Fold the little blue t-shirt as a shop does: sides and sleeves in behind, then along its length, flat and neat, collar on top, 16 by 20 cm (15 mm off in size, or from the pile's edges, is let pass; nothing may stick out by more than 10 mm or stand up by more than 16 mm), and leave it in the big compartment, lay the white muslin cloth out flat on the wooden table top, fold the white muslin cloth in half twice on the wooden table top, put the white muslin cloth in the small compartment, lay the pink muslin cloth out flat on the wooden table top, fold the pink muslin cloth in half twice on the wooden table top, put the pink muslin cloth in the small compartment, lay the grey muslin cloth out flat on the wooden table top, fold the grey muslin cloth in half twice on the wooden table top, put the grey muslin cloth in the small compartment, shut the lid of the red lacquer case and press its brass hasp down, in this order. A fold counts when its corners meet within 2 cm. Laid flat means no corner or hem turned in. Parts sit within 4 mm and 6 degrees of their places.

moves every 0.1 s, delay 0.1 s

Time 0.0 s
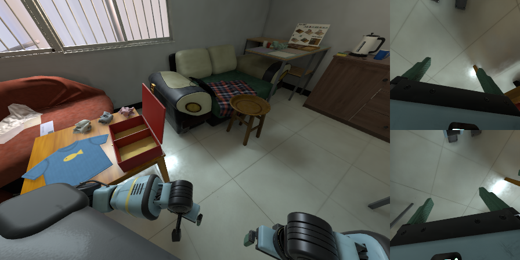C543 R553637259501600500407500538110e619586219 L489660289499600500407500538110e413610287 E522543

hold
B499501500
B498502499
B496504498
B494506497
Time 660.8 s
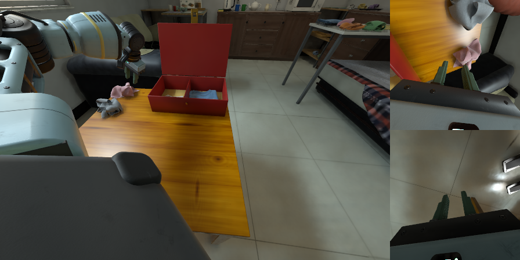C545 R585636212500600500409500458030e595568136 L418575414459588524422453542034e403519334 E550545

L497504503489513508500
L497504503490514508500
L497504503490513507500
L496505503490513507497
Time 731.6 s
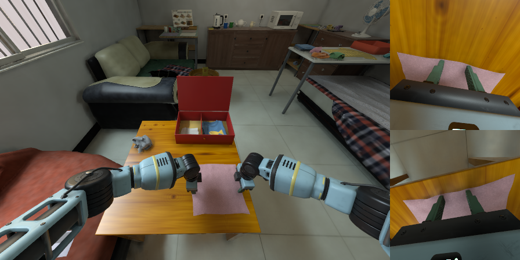C545 R557676317497600500503500400051e609589268 L498675317507600500497500600051e431592282 E500545

L500502500500500500497
L500502500500500500496
hold
L500502500500500500503
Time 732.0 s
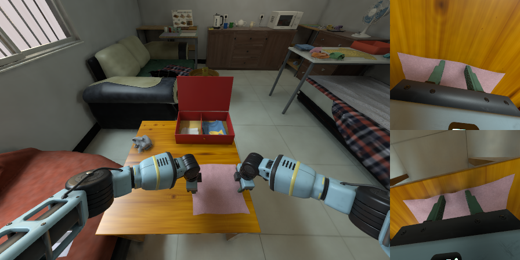C545 R557676317497600500503500400048e609589268 L498675318507600500497500600047e431592282 E500545

hold
R500501500500500500503
hold
hold
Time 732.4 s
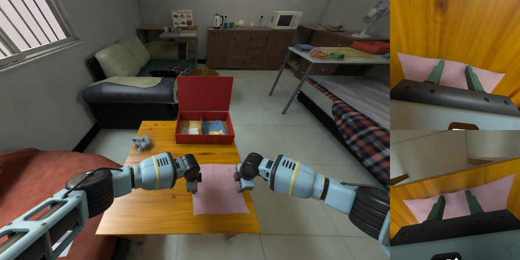C545 R557676317497600500503500400051e609589268 L498675318507600500497500600050e431592282 E500545

R500501500500500500497
R500501500500500500490 L500502499500500500490
L500502499500500500490
hold
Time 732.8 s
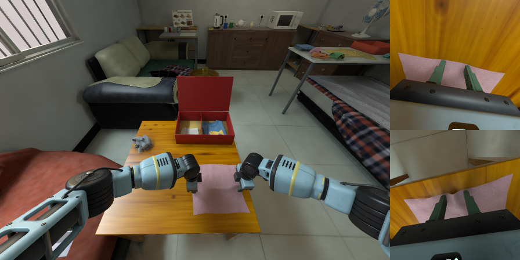C545 R557676317497600500503500400041e609589268 L498675317507600500497500600040e431592282 E500545

L499502500500500500503
R500501500500500500494 L500502500500500500495
L500502500
hold
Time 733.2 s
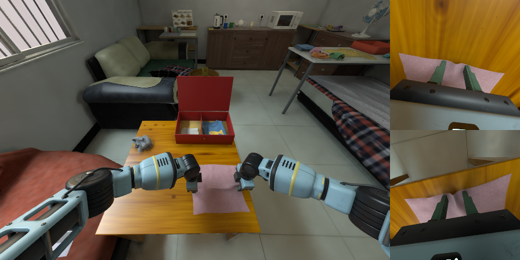C545 R557676317497600500503500400035e609589268 L498675318507600500497500600035e431592282 E500545

hold
R500501500500500500492 L499502500500500500492
hold
hold
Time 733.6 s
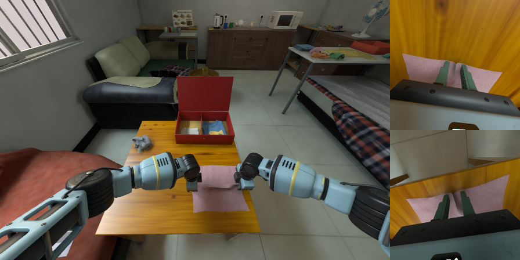C545 R557676317497600500503500400027e609589268 L498675318507600500497500600027e431592282 E500545

hold
R500501500500500500493 L499502500500500500493
hold
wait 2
R500501500500500501493 L500502500500500500492
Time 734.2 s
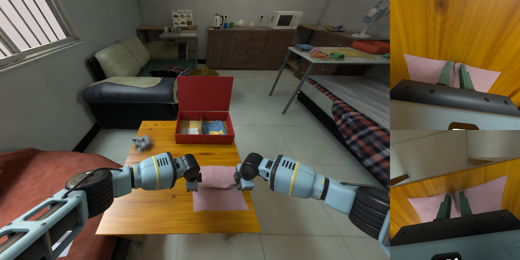C545 R557676317497600500503500400020e609589268 L498675318507600500497500600021e431592282 E500545

hold
R501501500500500500500
hold
hold
R500501500500500500495 L499502499500500500495
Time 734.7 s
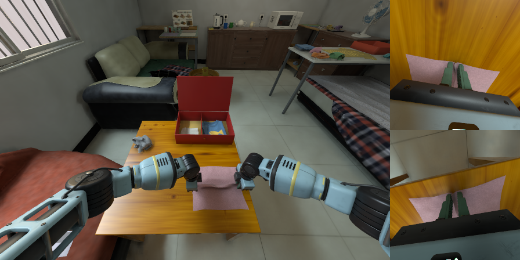C545 R557676317496600500503500400013e609589268 L498675318507600500497500600013e431592282 E500545

hold
L499502500500500501503
Le502497502
hold
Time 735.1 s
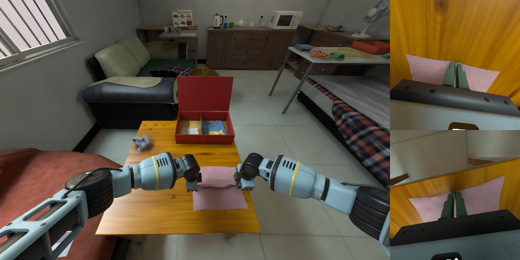C545 R557676317496600500503500400007e609589268 L498675318507600500497500600008e431592283 E500545

hold
L500502500500499500497
R500501500500500500495
L499502499500500500500
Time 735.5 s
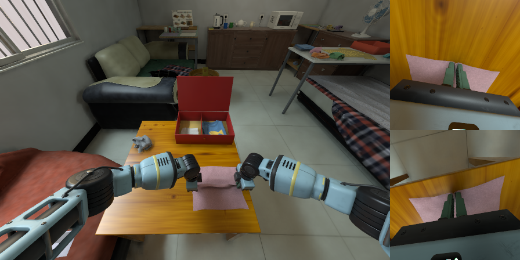C545 R557676317496600500503500400007e609589268 L498675318507600501497500600002e431592283 E500545

L499502499
hold
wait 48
R500498500 L500499500
R500495500 L500496500
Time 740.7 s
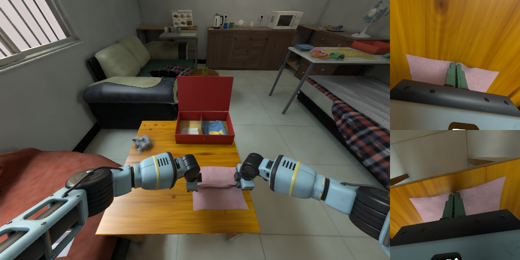C545 R557676317497600500503500400002e609589268 L498675318507600501497499600002e431592283 E500545

R500490501 L500490500
R500486500 L500486499
R500488500 L500488500
R500492500e503493503 L499492500
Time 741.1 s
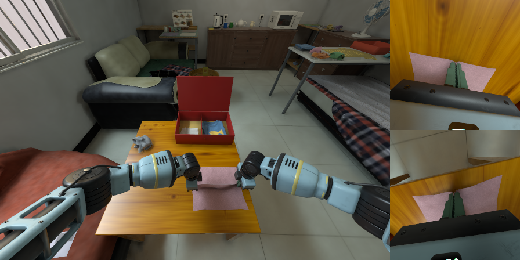C545 R557671317496600500503500400002e611587268 L498670317507600501497499600002e429590284 E500545

R500496500e501495503
L500499500
hold
hold
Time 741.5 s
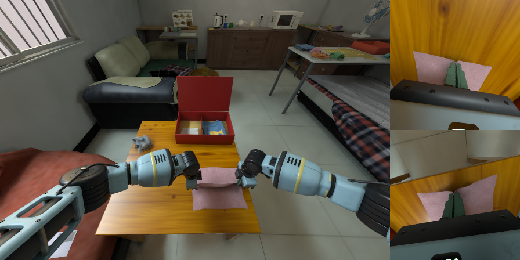C545 R557670317496600500503500400002e611586268 L498669317507600501497500600002e429589284 E500545

R500495500 L500495500
R501489500 L500489500500501499500
R501483500500501500500 L500482500
R500478499499502500500 L500478500500501499500
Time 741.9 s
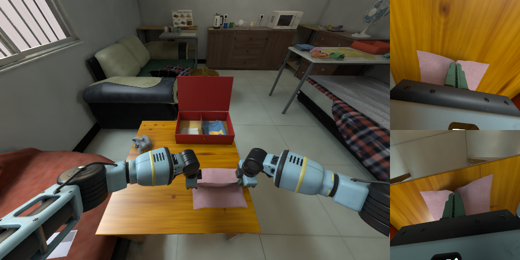C545 R557666317496600500502500400002e613584268 L498664317508600501498500600002e427588285 E500545

R500474498 L500475500499502499500
R501472497499501500500 L500473498
R500472493497500500500 L500472494497500500500
R500471490496500500500 L499471491496500500500e493486506
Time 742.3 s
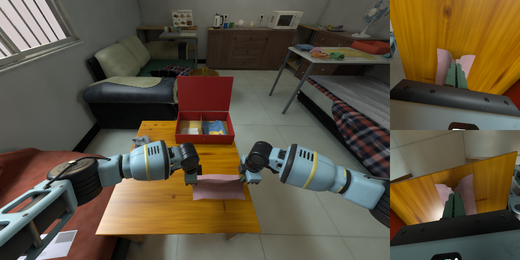C545 R557654316496600498501498400002e616579268 L498653316509600498499502600002e424583287 E500545

R500474487496500500500 L500474487496500500500
R500479484496500500500 L500479483496500500500
R500488482496500500500 L500487482496500500500
R500494481496500500500 L500494482496500499500
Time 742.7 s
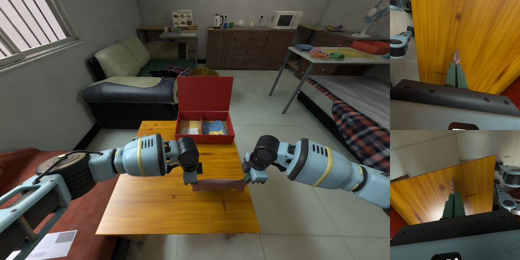C545 R557644309496600493500493400002e619576267 L498643310509599493500507600002e421580288 E500545

R500498479495500500500 L500498479495500499500
R500498476495500500500 L500498476495500499500
R500498473495500500500 L500498473496500499500
R501499472495500500500e508496493 L500498472496500499500
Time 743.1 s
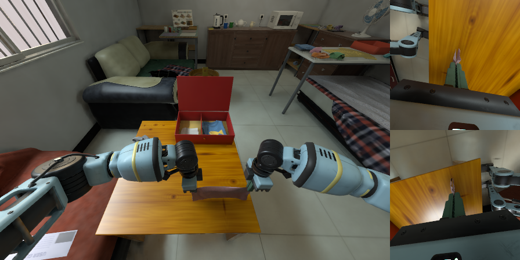C545 R557643299496599486500486401002e622576263 L498642299511599487500514599002e418582286 E500545

R501500471495500500500 L500499471495500499500
R500500471496500500500 L500500471495500499500
R500500477497500500500 L500500476e496502498
R500500484498500500500 L500500483498500500500
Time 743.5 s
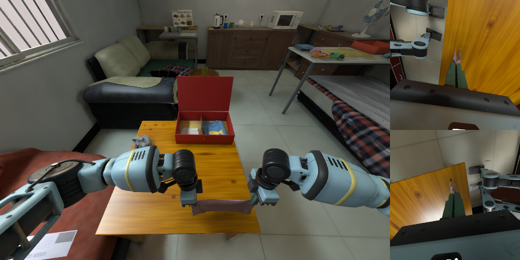C545 R557643287496598481500481402002e625575260 L498642287512597481500519598002e415584285 E500545

R500500492498500500500 L500500492
R500500497
L500500500499500500500
hold
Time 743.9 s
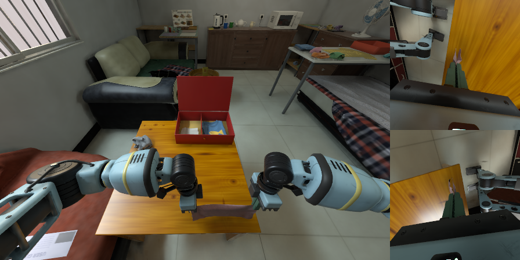C545 R557643285496598479500479402002e626575259 L498642285512597480500521598002e415584284 E500545

hold
hold
hold
hold
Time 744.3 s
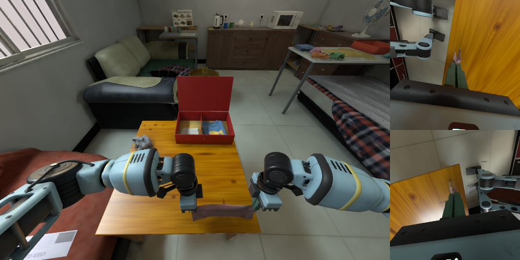C545 R557643285496598479500479402002e626575259 L498642285512597479500521598002e415584284 E500545

hold
hold
hold
hold
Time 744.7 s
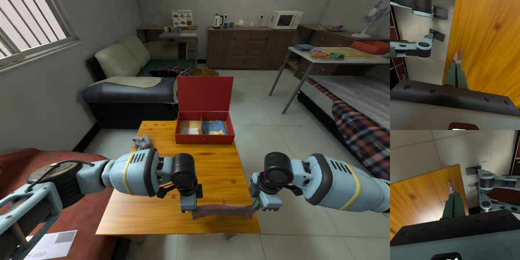C545 R557643285496598479500479402002e626575259 L498642285512597479500521598002e415584284 E500545

hold
hold
R500500496 L500500495
R500500491499500500500 L500500490499500499500
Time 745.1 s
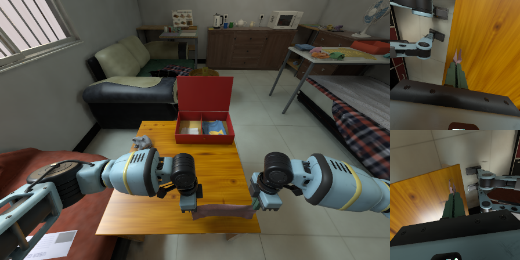C545 R557643284496598479500479402002e626575259 L498642284512597479500521598002e415584284 E500545

R501501485498500500500 L500500485498500499500
R501501480498500500500 L500501481
R500501478497500500500 L500501478498500500500
R500501478497500500500 L500501478497500499500
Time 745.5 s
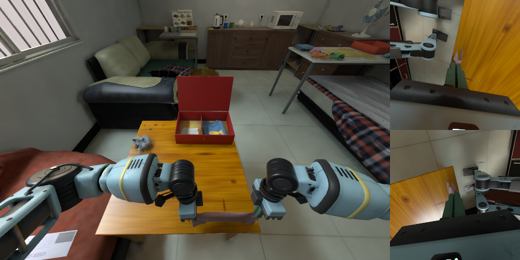C545 R557643276496597476500476403002e628575256 L498642277513596477500523597002e414587283 E500545

R500502479497500499500 L500502480496500499500
R500503481497500500500 L500503481496500500500
R500507481496500500500 L500507481496500500500
R500512482494500500500 L500511481495500500500
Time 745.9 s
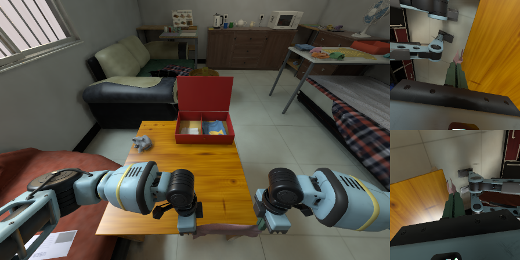C545 R558645267496596471500471404002e629576253 L498644268514595472500529596002e413590280 E500545

R500515487494500500500 L500514487494500500500
R500516495494500500500 L500516495494500499500
R499514507494500500500 L500515507494500499500
R499512517494500500500 L500513517494500500500
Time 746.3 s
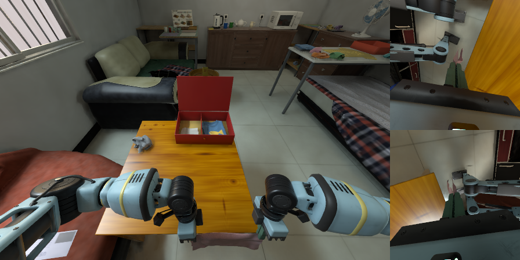C545 R557651265497593463500463407002e627580254 L498650266514592463500537593002e414593278 E500545

R500510521495500500500e489503514 L500511520495500500500
R500509521496500500500 L500510520496499500500
R500508521497500500500 L500508521497499499500
R500508521497500500500 L500508521497500499500
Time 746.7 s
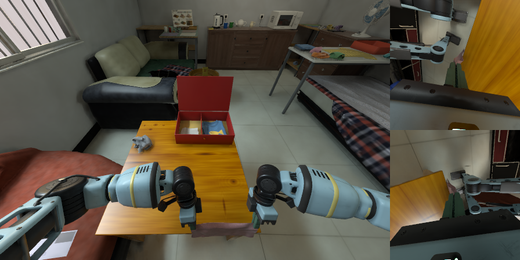C545 R557656274497590456500456410002e622582260 L498655275515589457500544590002e416594278 E500545

R499508521497500500500 L500508521497500499500
R499508521498500500500 L500508521497499499500e508497504
R500508521498500501500 L500508521497499499500
R500508520497500500500 L500509520497499499500
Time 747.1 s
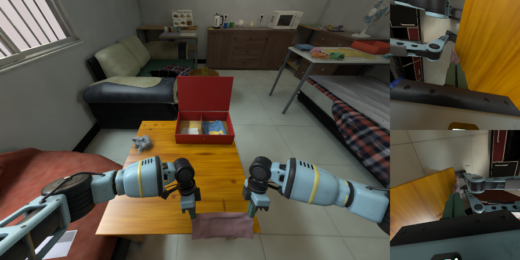C545 R557660283496588452500452412002e616584265 L498658284517586453500548588002e420593280 E500545

R500509520497500500500 L500510520497499499500
R499509520497500500500 L500510519497500499500
R500510520497500500500 L500510519498500499500
R500510520498500500500 L500510519498499499500
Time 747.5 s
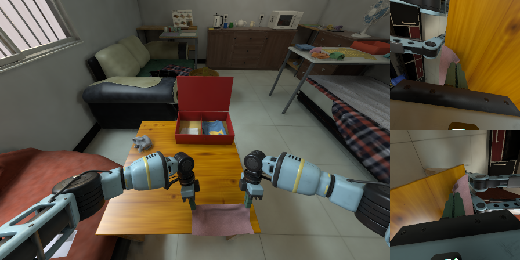C545 R557664292496585448500447415002e609587270 L498663292518584449500552585002e426594281 E500545

R500510519498500500500 L500510520498499499500
R499511519 L500511519498499499500
R499511518499500500500 L500511518
R500510517499500500500 L500510517499500500500
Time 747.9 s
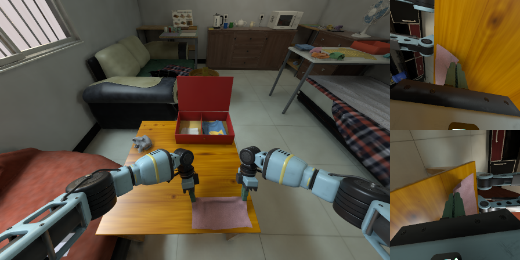C545 R557668300496583445500445417002e600589274 L498667301520582446500555584002e434594281 E500545

R500508513 L500508513499500500500
R500506509500500500500 L500506509
L500503505
hold
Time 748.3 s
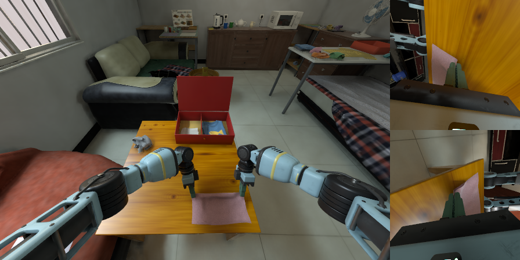C545 R557671304496583444500444417002e595590276 L498670305521581445500556583002e441593282 E500545

R500500500 L500500500
hold
hold
R500502502 L500502501
R500503503 L500503503
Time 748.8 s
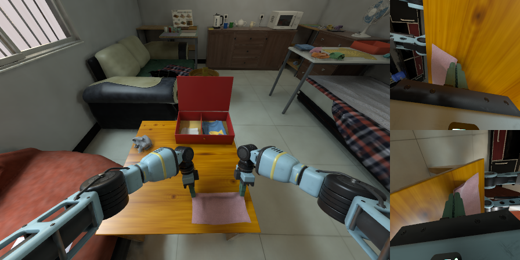C545 R557671305496583444500444417002e594590276 L498670305520581446500556583002e441593282 E500545

R500504504 L500503504
R499503503 L500503503
R500502502
L500501501
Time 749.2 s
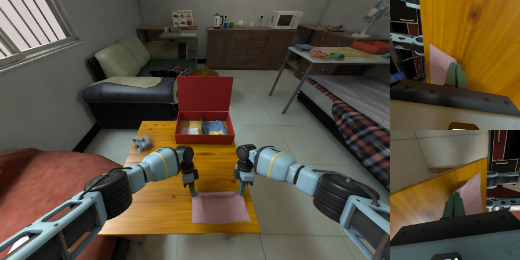C545 R557673306497583444500444417002e592590277 L498671306521581445500556583002e443593282 E500545

R500500500
hold
R500500500500500500510 L500500500500500500507
R500500500500500500507
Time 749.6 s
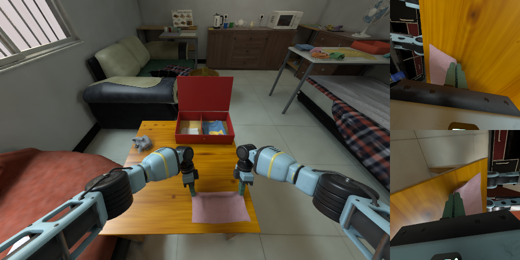C545 R557673306497583445500445417009e592590277 L498672306521581446500556583005e444593282 E500545

R500500500499500500507 L500500500500500500511
hold
R500500500500500500500
hold
